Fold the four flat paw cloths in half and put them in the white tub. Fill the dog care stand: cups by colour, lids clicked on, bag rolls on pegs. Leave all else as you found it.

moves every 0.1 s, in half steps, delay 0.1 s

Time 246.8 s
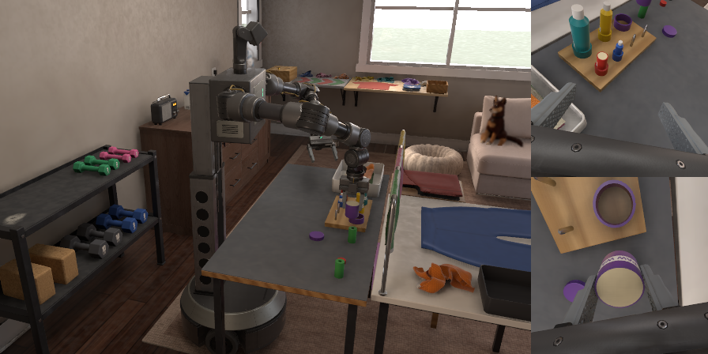C521 R584693676500600500595500469053e537596647 L566679777519563425403500475107e552621891

R535506565
R526508556
R517512548
R510518535
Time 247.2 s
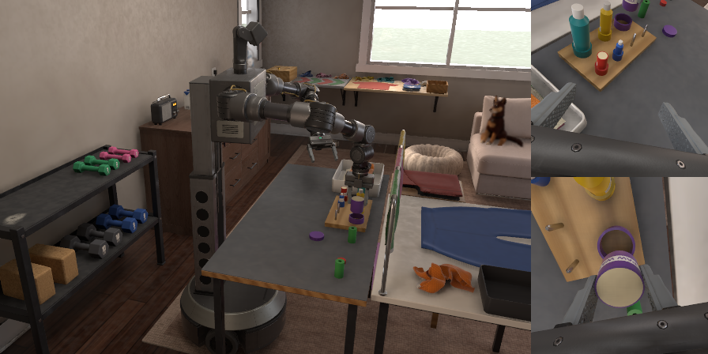C521 R591694689500600500595500469053e544598659 L566679777519563425403500475107e552621891

R507520521
R505522509
R501524502
R498522501
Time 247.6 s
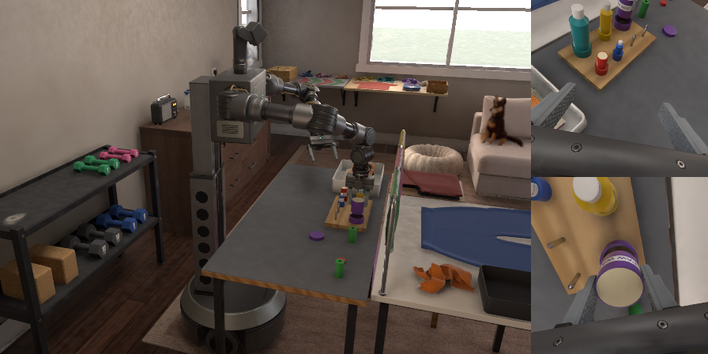C521 R592699693500600500595500469053e547601664 L566679777519563425403500475107e552621891

R500514500
R500508500
hold
hold
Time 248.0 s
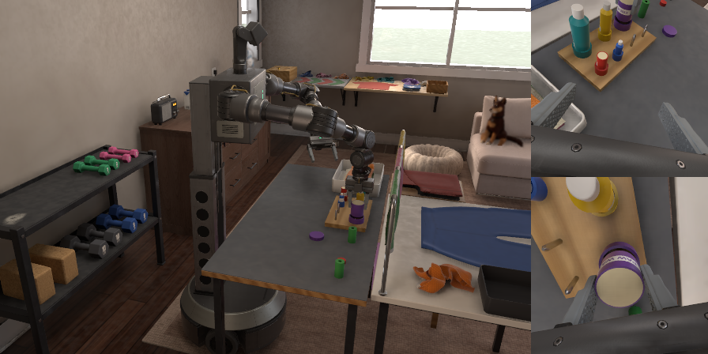C521 R592701693500600500595500469053e547603665 L566679777519563425403500475107e552621891

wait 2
R500504500
hold
R499504498
R499504498
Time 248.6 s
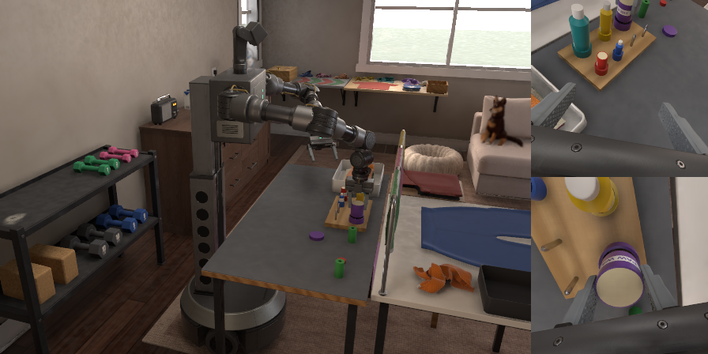C521 R592701693500600500595500469053e547604665 L566679777519563425403500475107e552621891

R497506499
R500508500
R500508500
R500508500
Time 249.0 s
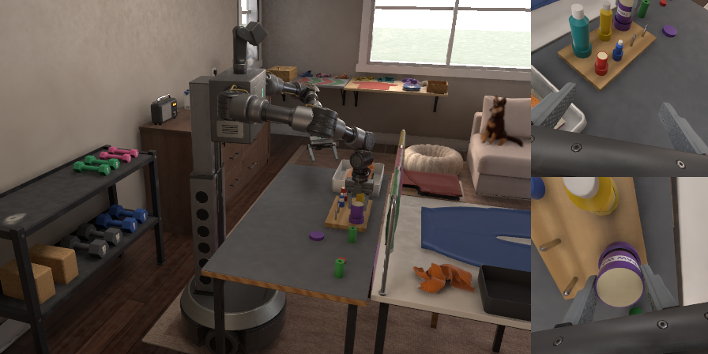C521 R592703693500600500595500469053e547604665 L566679777519563425403500475107e552621891

R500508500
hold
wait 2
R500504500
R500508500
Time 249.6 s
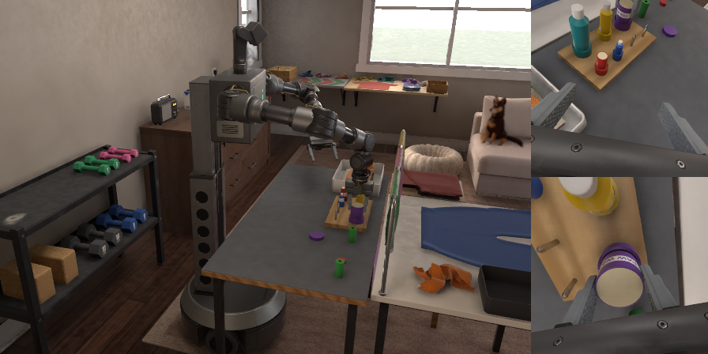C521 R592704693500600500595500469053e547605665 L566679777519563425403500475107e552621891

R500510500
R500512500
R500512500
R498514501
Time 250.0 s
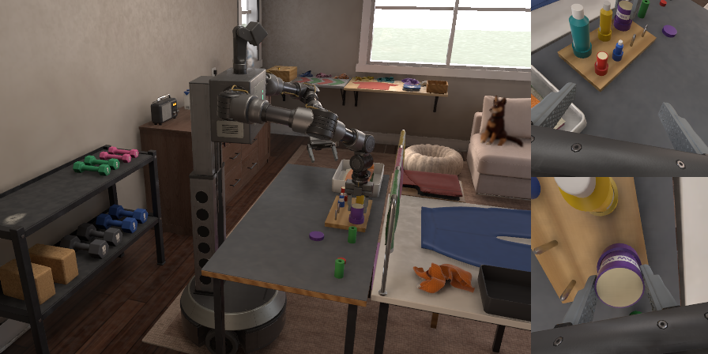C521 R592705693500600500595500469053e547606665 L566679777519563425403500475107e552621891

R498512501
R500512500
R500510500
R500508500
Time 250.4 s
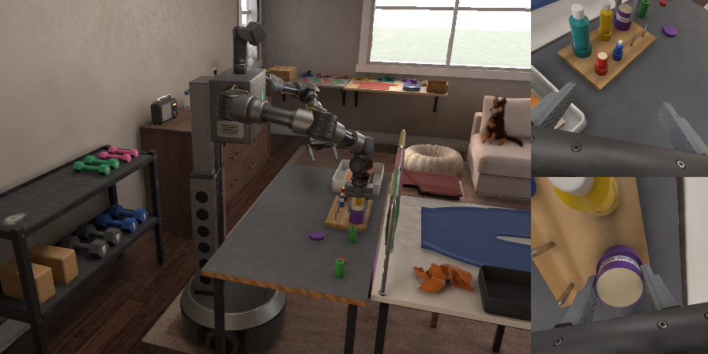C521 R592708693500600500595500469053e547608666 L566679777519563425403500475107e552621891

hold
hold
R500502500500500500521
hold
hold
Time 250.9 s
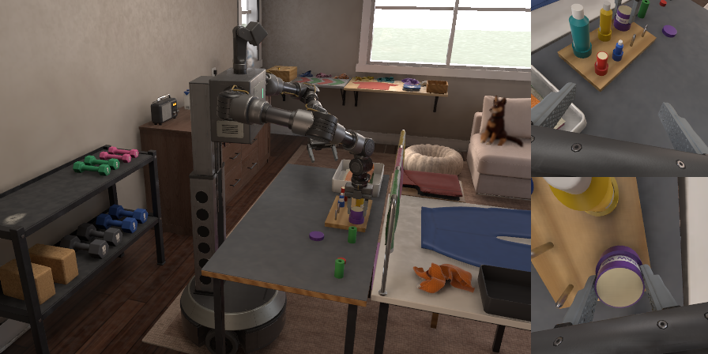C521 R592708693500600500595500469053e547609666 L566679777519563425403500475107e552621891

hold
hold
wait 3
R500490500
R499476498
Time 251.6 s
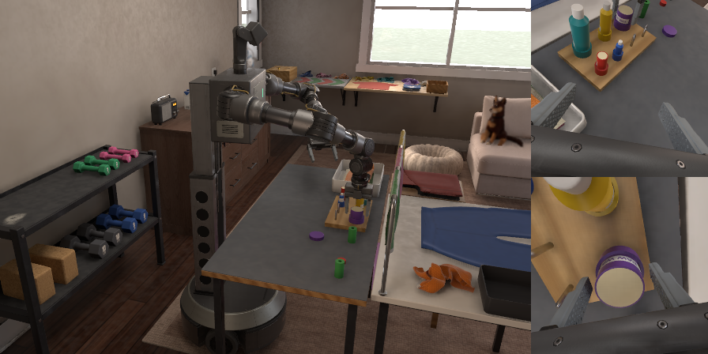C521 R592708693500600500595500469074e547609666 L566679777519563425403500475107e552621891

R500460496e497460486
R493456492500500500504e497454481
R475460479
R453472464501500502506
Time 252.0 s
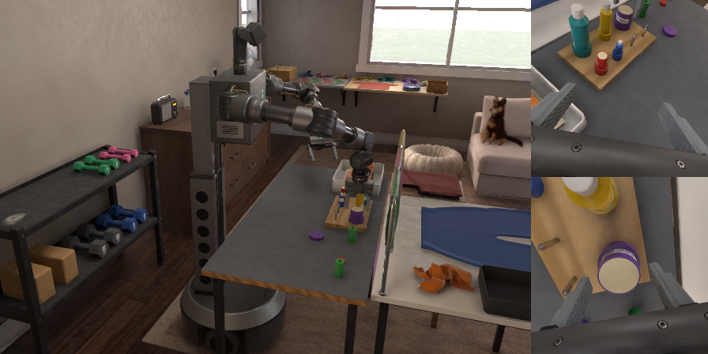C521 R592701692500600500595499469074e546603664 L566679777519563425403500475107e552622892

R437488455
R426498452
R418508454
R413514454500500500503
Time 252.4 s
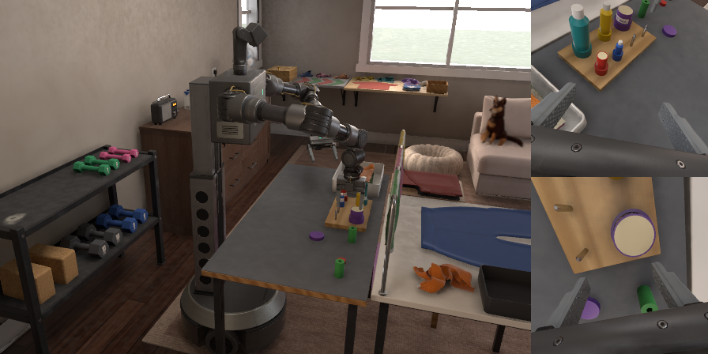C521 R580697684500600500595500469080e539599650 L566679777519563425403500475107e552622892

R413518454
R413520454e443496438
R417522457
R425522459
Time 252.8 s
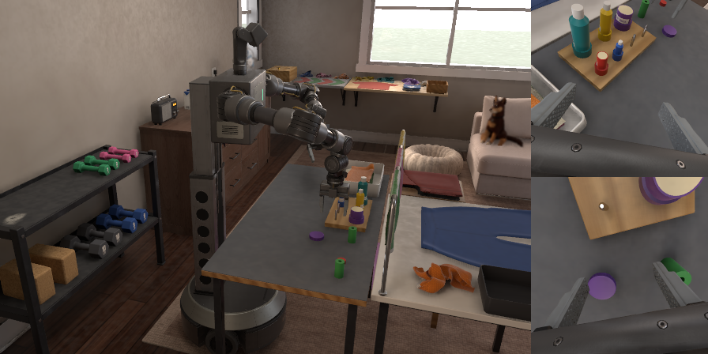C521 R562700674500600500595500469083e527600636 L566679777519563425403500475107e552622892

R437528464
R455532472
R475536484
R490536494
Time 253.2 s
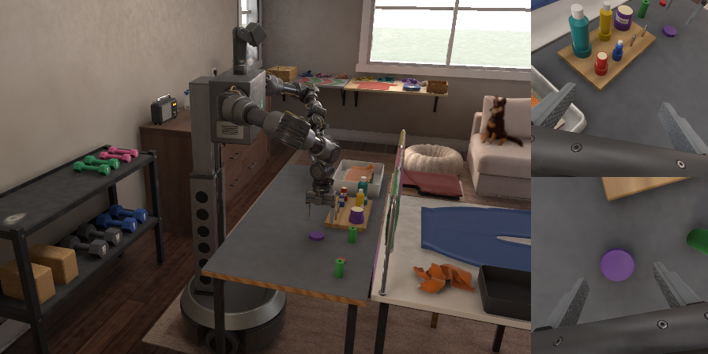C521 R548706667500600500595500469083e517604627 L566679777519563425403500475107e552622892

R499530498
R502522499
hold
hold
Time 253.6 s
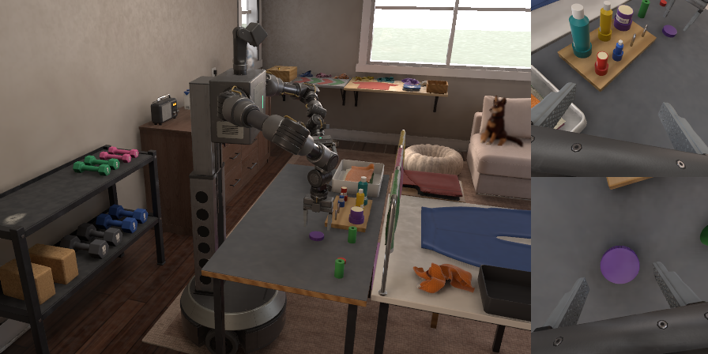C521 R548711666500600500595500469083e517607628 L566679777519563425403500475107e552622892

R500502500
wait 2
R500508500
R500516500500500500497
R500524500
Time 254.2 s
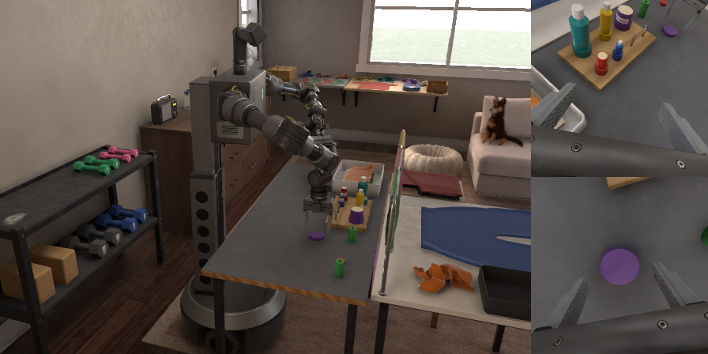C521 R548712666500600500595500469083e517607628 L566679777519563425403500475107e552622892

R500526500
R499526498500500500497
R499524498500500500495
R500520500
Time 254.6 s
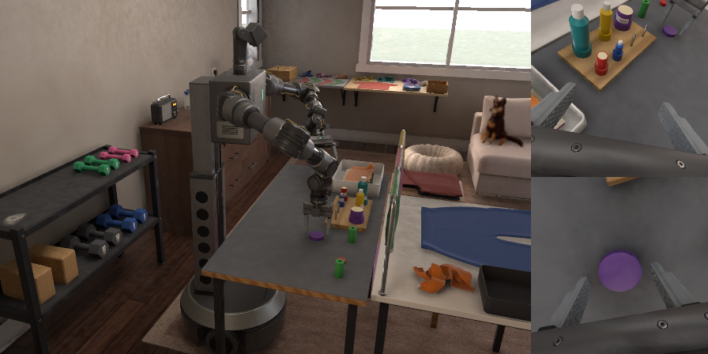C521 R548716666500600500595500469077e518610629 L566679777519563425403500475107e552622892

R498518501
R500516500
R500514500e504496503
R500512500
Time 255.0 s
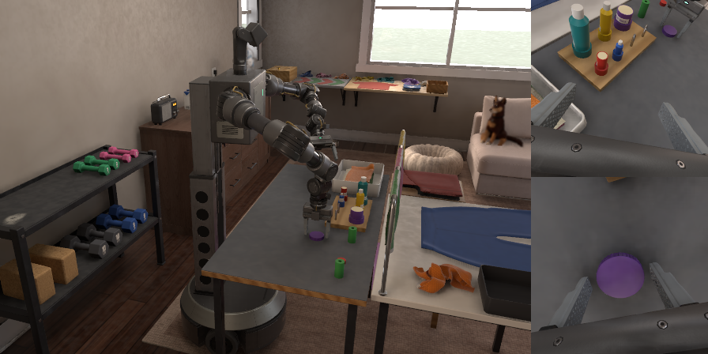C521 R548720666500600500595500469075e518613629 L566679777519563425403500475107e552622892

R500508500500500500497
R500506500
hold
hold
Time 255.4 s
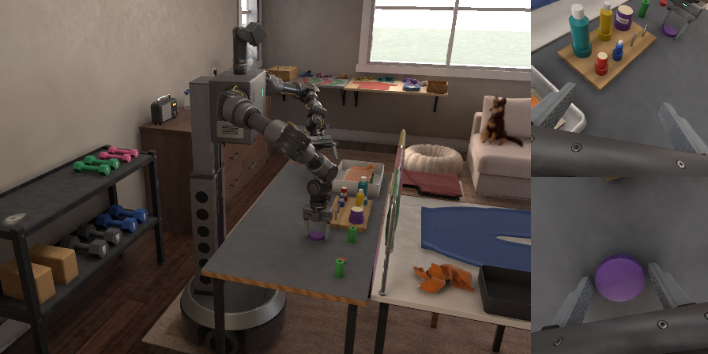C521 R548721666500600500595500469072e519613630 L566679777519563425403500475107e552622892

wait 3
R500502500500500500460
R500502500500500500460
R500502500500500500460
R500502500500500500460
R500502500500500500490
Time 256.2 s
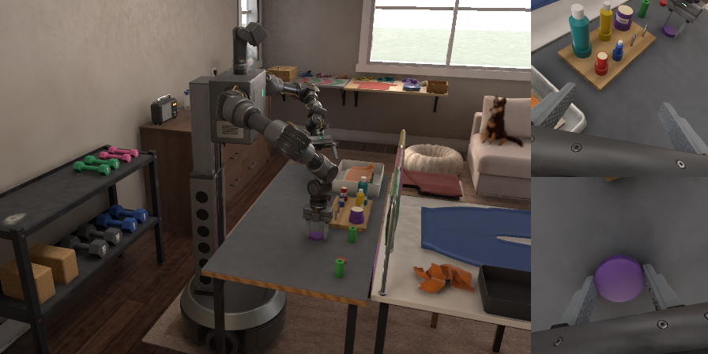C521 R548721666500600500595500469059e519613630 L566679777519563425403500475107e552622892

R500502500500500500490
R500502500500500500490
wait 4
R500490500
R500478500
R500466500
R501458502
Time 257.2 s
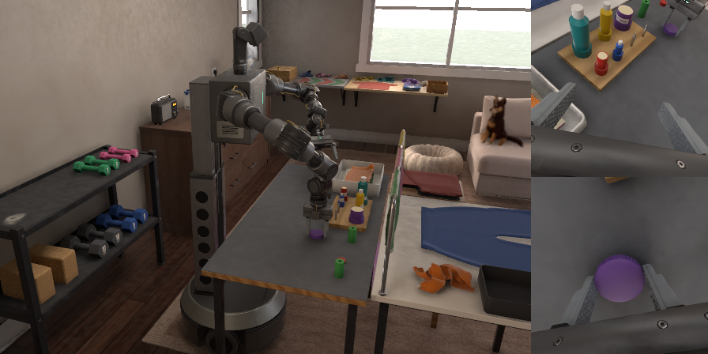C521 R548718666500600500595500469058e518612629 L566679777519563425403500475107e552622892

R510450506
R524446514
R534442520
R538444525e529454520
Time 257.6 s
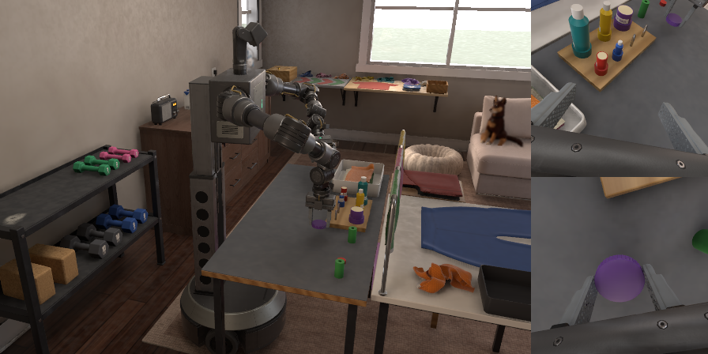C521 R551707668500600500595500469058e518605629 L566679777519563425403500475107e552622892

R550454529
R560466535
R568476540
R573480542
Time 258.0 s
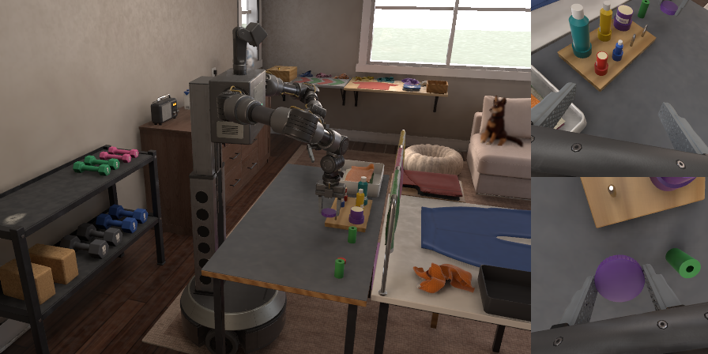C521 R562698674500600500595500469058e526599634 L566679777519563425403500475107e552622892

R576482543
R575484541
R573484542
R568486540e542480559
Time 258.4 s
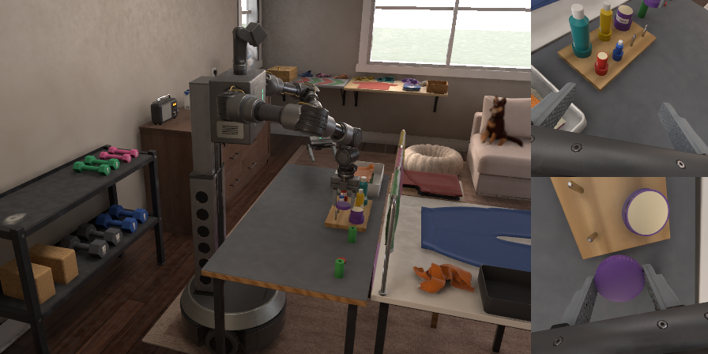C521 R577694683499600500595501469058e536597646 L566679777519563425403500475107e552622892

R556492536e534486554
R546498530
R539504529
R535504526
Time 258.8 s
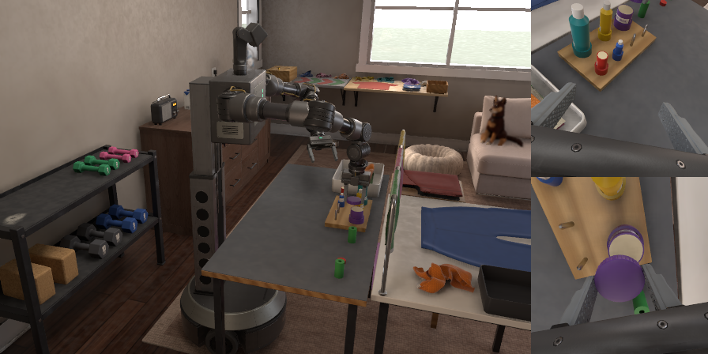C521 R588692690500600500595500469058e543596657 L566679777519563425403500475107e552622892

R522510515
R510514506
R500516500
R499512498
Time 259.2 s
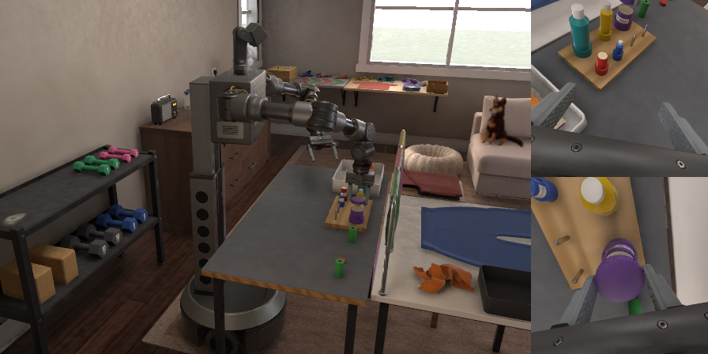C521 R592694693500600500595500469058e546598663 L566679778519563425403500475107e552622892

R499508498
hold
hold
hold
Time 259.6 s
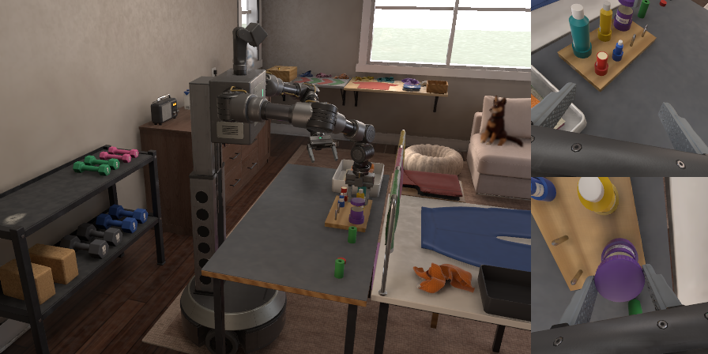C521 R592695693500600500595500469058e546599663 L566679777519563425403500475107e552622892

hold
R500508500
R500514500
R500518500
R500520500
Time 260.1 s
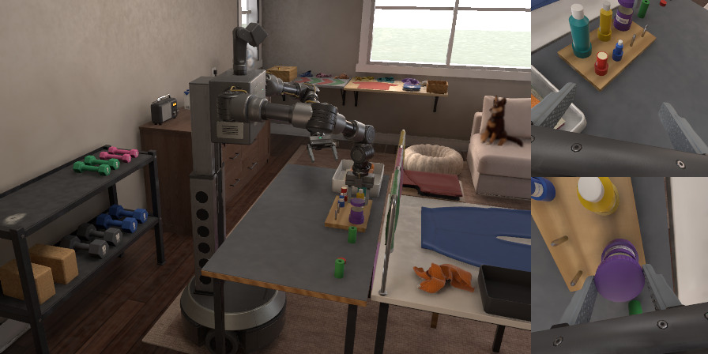C521 R592696693500600500595500469058e546600664 L566679777519563425403500475107e552622892

R500522500
R500522500
R500520500
R500516500
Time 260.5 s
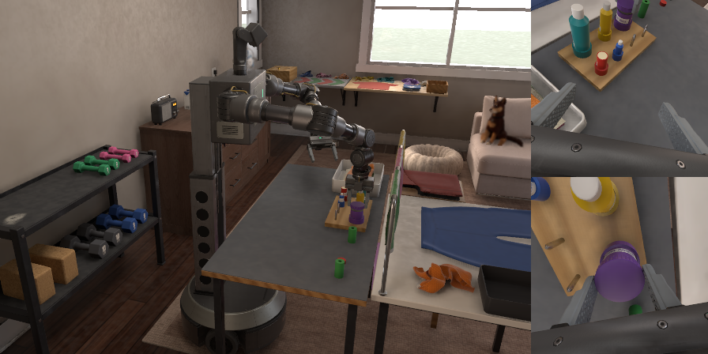C521 R592700693500600500595500469058e547603664 L566679777519563425403500475107e552622892

R500512500
R500508500
R500510500
R500514500
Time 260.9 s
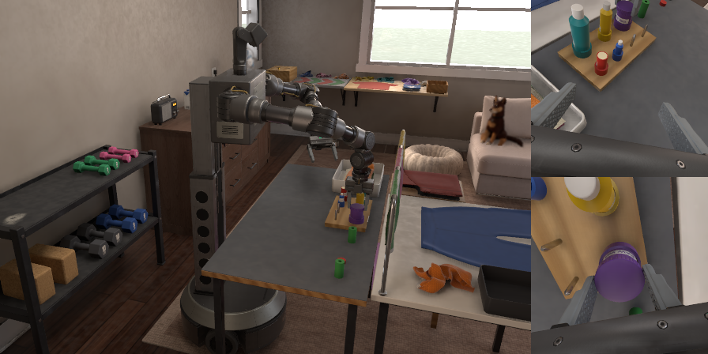C521 R592702693500600500595500469058e547604665 L566679777519563425403500475107e552622892

R500516500
R500518500
hold
R500506500
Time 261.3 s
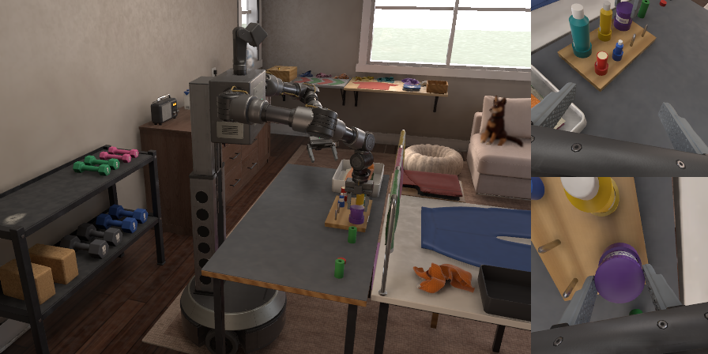C521 R592704693500600500595500469058e547605665 L566679777519563425403500475107e552622892

hold
hold
hold
R499508498
